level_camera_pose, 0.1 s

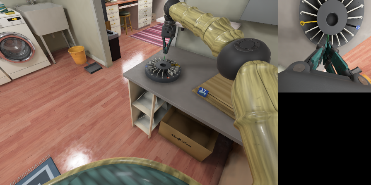R 174 367 766, 0 100 -2, -97 0 23, 2. Camera 1247, -1 71 71, 100 1 0
R544592442500600498403500523002

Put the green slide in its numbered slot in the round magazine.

R543593443500600500401500517000
